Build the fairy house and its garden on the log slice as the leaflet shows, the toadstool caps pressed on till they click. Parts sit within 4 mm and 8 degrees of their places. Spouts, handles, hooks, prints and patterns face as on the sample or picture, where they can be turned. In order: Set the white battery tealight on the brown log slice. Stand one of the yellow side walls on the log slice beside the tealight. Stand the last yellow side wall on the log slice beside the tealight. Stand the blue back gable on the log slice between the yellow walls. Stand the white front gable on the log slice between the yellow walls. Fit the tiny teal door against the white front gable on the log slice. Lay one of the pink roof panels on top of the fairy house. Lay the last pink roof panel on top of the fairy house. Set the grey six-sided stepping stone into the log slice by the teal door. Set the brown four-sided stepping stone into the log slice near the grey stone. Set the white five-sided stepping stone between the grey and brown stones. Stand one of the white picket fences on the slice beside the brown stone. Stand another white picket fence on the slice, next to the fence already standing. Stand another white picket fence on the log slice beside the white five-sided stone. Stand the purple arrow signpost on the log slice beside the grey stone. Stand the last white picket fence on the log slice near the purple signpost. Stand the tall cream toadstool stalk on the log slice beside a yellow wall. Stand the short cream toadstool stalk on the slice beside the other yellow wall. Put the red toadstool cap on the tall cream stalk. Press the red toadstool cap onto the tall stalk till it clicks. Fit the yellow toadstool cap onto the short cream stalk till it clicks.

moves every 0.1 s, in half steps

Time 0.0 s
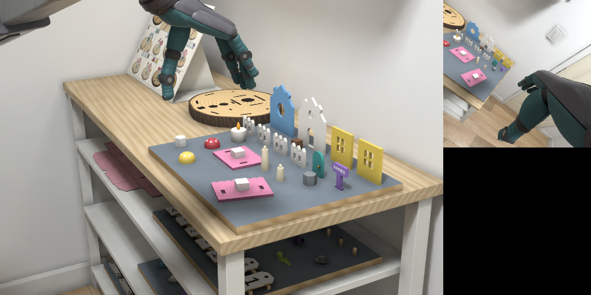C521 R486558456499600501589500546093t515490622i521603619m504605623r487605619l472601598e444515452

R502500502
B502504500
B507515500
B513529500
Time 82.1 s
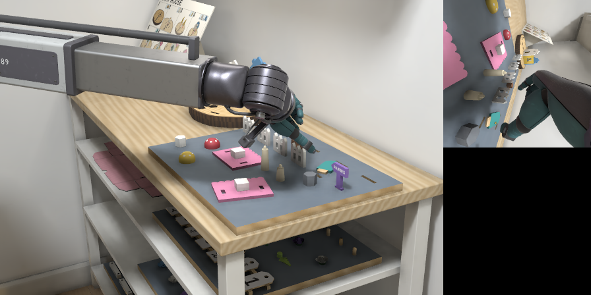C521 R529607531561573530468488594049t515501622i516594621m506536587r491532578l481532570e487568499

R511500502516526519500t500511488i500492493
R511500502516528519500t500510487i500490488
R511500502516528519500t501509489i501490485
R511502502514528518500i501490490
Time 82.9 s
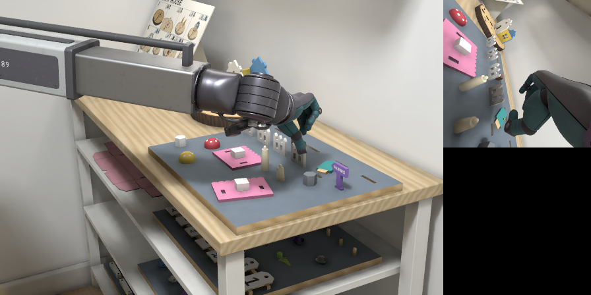C521 R532607531550583525513465593021t516520605i516577606m506536587r491532578l481532570e483571501

R511502502514530518500t500501500i500498500m500500499r500500499l501500500
R509502502511530516500t500504499i500497499m500500499r500500498l501500500
R509504502509530517500t500500499i500501501m500501501r501500500
R509504502509532517500t500499500r501500500l500501501
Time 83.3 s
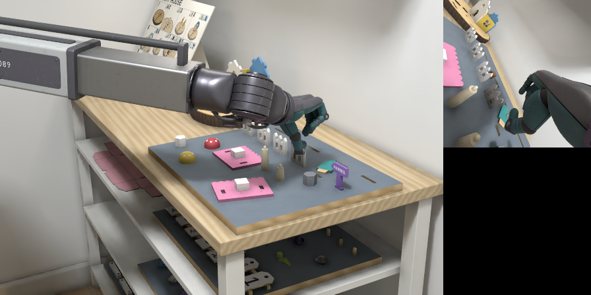C521 R534608531543588521542460581017t516523605i517573605m506536586r491531578l482532570e481571504

R511502502511532514500r500500501
R511502502509532515500r499500500
R509502502509532517500
R509502502507532515500
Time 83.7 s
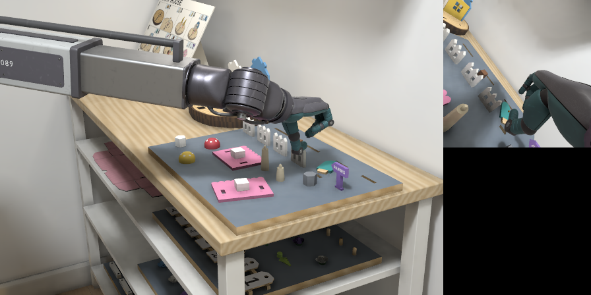C521 R536609531537591519563461567019t516521605i517574605m506537587r491532579l482533571e479570509

R511504502507532515500
R511504502507534515500
R509504502505534515500
R509504502505534513500
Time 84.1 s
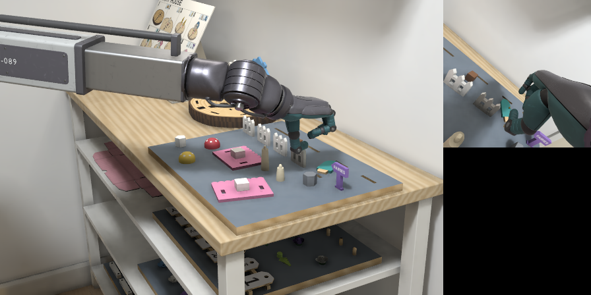C521 R538610531530594515582466546019t516521605i517574605m506537587r491532579l481533571e478569515

R511504502505534513500
R509502502505534513500
R509502502503534514500
R509504502503536514500
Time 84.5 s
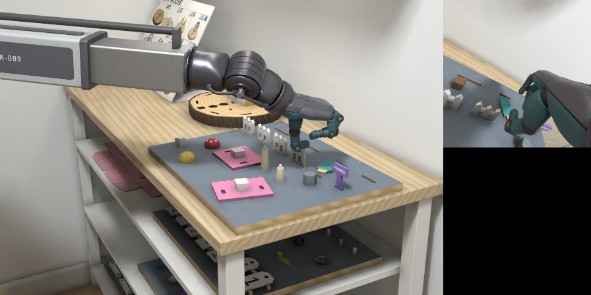C521 R539611531523597512594475522019t516521605i517574605m506537587r491532579l481533571e478567522

R509506504502534512500
R511504502502534512500
R511504502500536512500
R509506502500536512500
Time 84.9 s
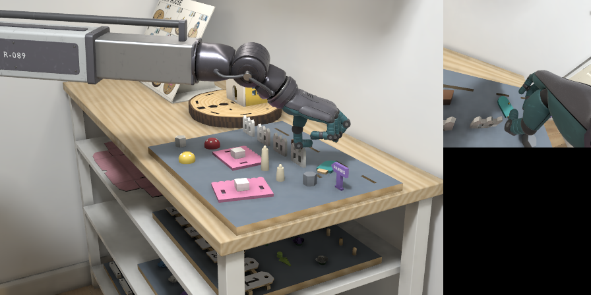C521 R541612531515599507599485492019t516521605i517574605m506537587r491532579l481533571e481565530

R509506502500536512500
R509506502498536513500
R509506502498536511500
R508506500498536511500
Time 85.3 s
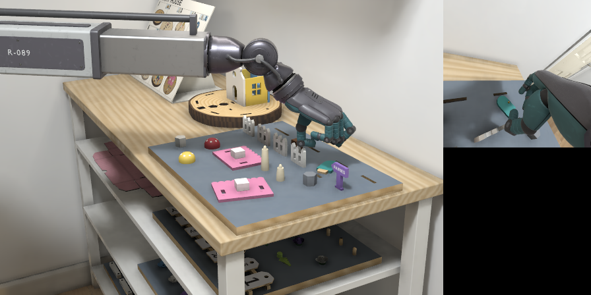C521 R542613531509600504595493469019t516521605i517574605m506537587r491532579l481533571e486564538

R509506502498536511500
R509512502498530509500
R507520503497524507500
R504524501497514505500
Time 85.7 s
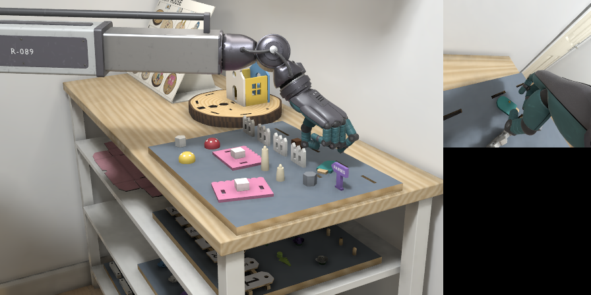C521 R544616531503600501584498446019t516521605i517574605m506537587r491532579l481533571e493564544

R502522502498504502500
R500514500
hold
hold
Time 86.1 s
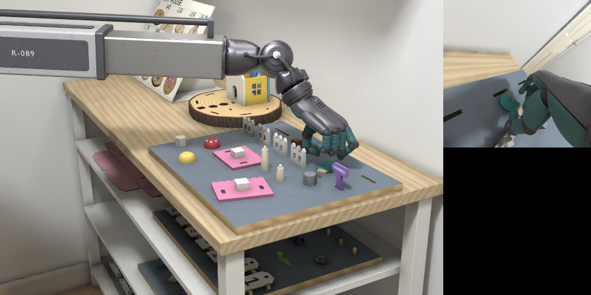C521 R544619531501600500582499443019t516521605i517574605m506537587r491532579l481533571e493567545

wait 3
R502504502
R500508502500498500500
R501510504500496500500
R501510504500496500500
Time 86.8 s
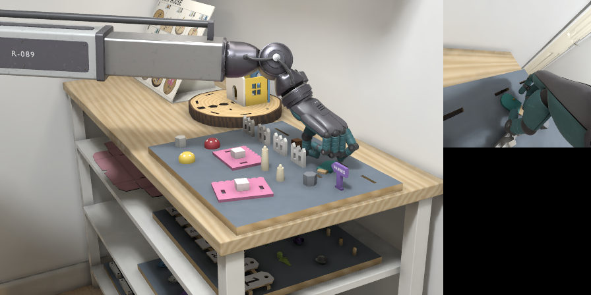C521 R544621532501600500583499444019t516521605i517574605m506537587r491532579l481533571e493568545

R502510502
R500512500
R500512500
R500510500
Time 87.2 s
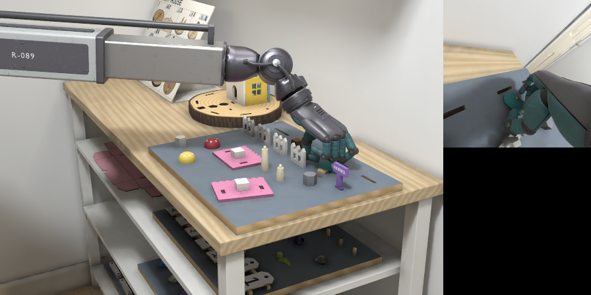C521 R544623532501600500583499445019t516521605i517574605m506537587r491532579l481533571e493570545

R502508502
R502508502
R500510500
R500508500
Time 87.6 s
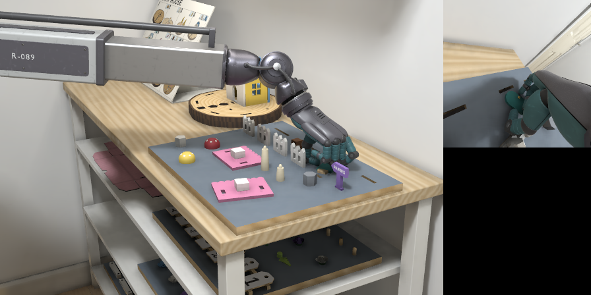C521 R544625532501600500583499445019t516521605i517574605m506537587r491532579l481533571e493572545

R500500500
hold
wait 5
Rt501503499i500496500
Rt501505499i500495500
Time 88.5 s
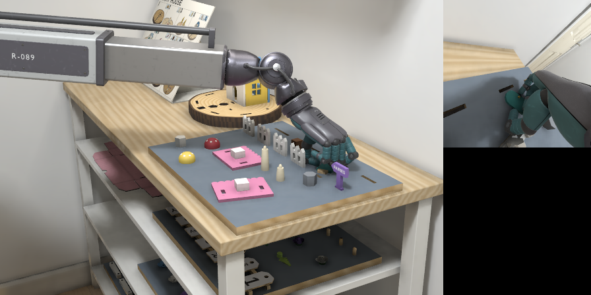C521 R544625532501600500583499445018t517522605i517573605m506537587r491532579l481533571e493572545

R502502502i501495500
Rt501504500i501495500
Rt500501500i501495500
Rt500500499i500498499m500499499r500500499l501500500
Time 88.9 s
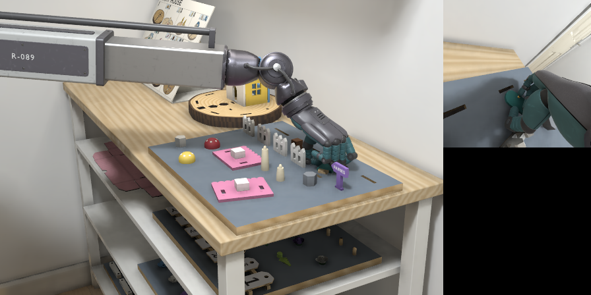C521 R544625532501600500583499445012t518526604i518569606m506537587r491532579l481533571e493572545

R500504500t499502499i500496498m500498496r501499496l501499497
Rt500503499i500497498l502499496
R500502500t500505499i500495499m500498496r500499496
Rt500504499m500498496r500499496l502499496
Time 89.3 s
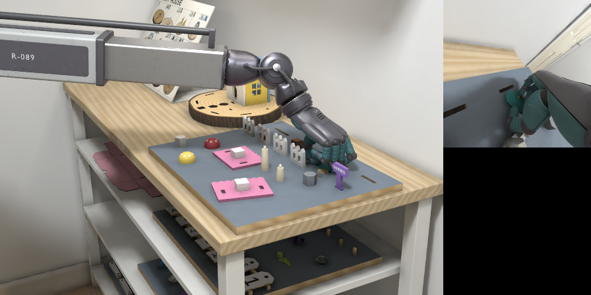C521 R544625532501600500584499445011t517525604i518568605m506535583r492531575l482532567e493572545

Rm500498496r500499496l501499496
Rm500499496r500499496l501499496
Rm500499496r500499496l501500497
R500502500m500499496r500499496l501500497
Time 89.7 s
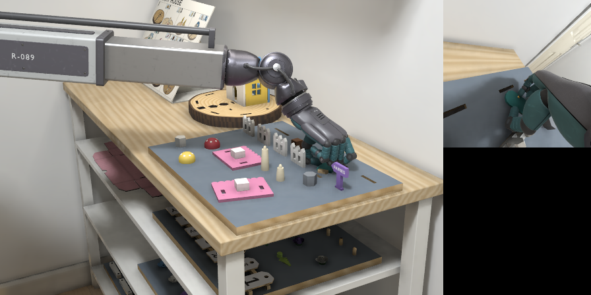C521 R544625532501600500584499445010t517526604i517568605m506533578r492529571l483530562e493572545

Rm500500496r500499496
hold
Rm500500498r500500497l500501499
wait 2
R502498500m500500499r500501498
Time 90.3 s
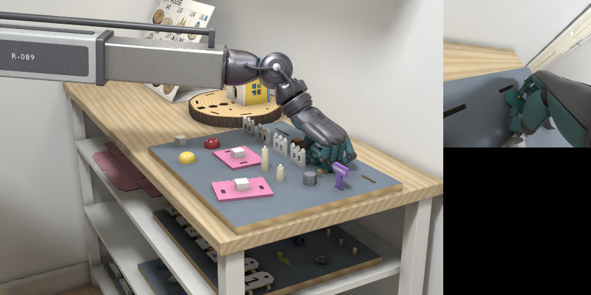C521 R544625532501600500584499445009t517526604i517568605m507532573r492529567l483531559e493572545

R502494500
R500490500
R500486502t500504498i501495498r499500498
R500482502
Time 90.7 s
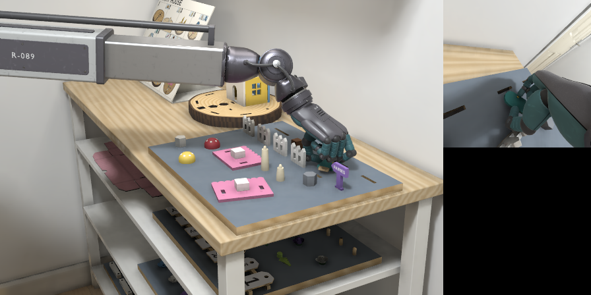C521 R544623532501600500583499445008t517527604i518567605m507532573r492529566l483531558e493570545

R500482500
R500486500r500500498
hold
hold
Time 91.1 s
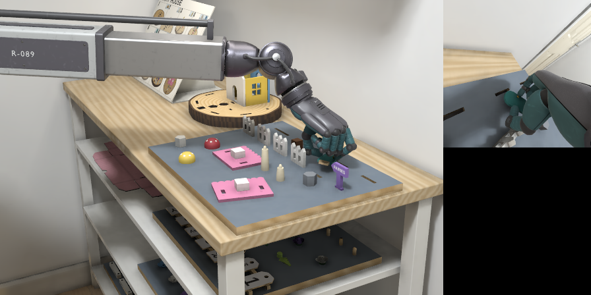C521 R544620532501600500584499445008t518527604i518567605m507532573r492529566l483531558e493568545

R502498500
R500482498500498500500
R497468493500496500500
R490466478500484500500
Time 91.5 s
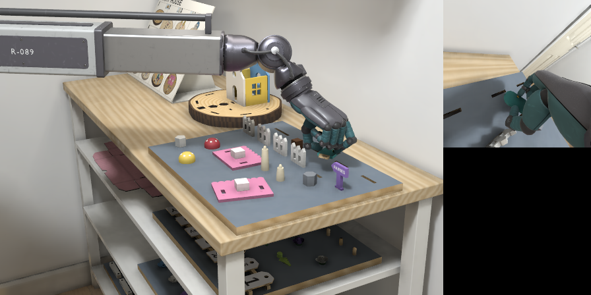C521 R543616530501600500585499448008t518527604i518567605m507532573r492529566l483531558e493564544

R481468463498472500500
R475476462498466500500
R471486465500464502500
R467490467500464502500
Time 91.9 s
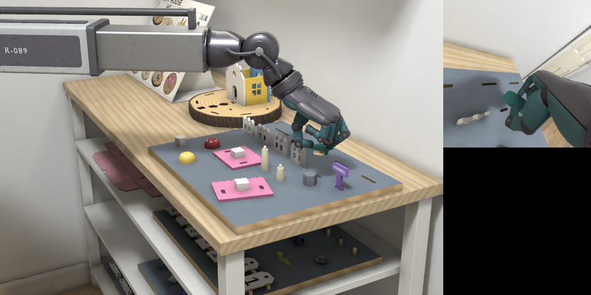C521 R537611522500600500596500472008t518527604i518567605m507532573r492529566l483531558e486560532

R464492470500464500500
R461494475500464500500
R457496478500464500500
R457498480500464502500
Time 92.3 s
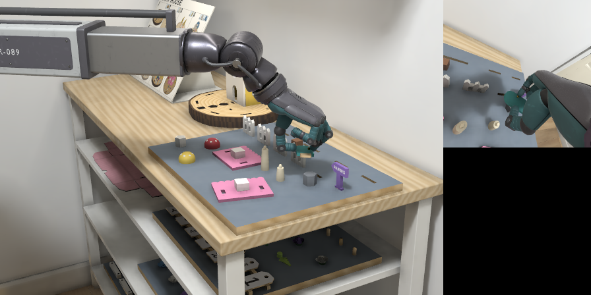C521 R528610516501600500600499499008t518527604i518567605m507532573r492529566l483531558e477559520

R457498480500464502500
R456498482500464500500
R454500484498464500500
R455502486498464502500
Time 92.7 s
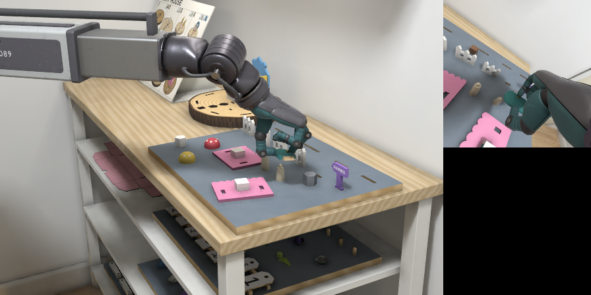C521 R518609512500600500596500527008t518527604i518567605m507532573r492529566l483531558e469558511

R455502486500464502500
R455504486500464502500
R455504488500462502500
R453506488500462502500
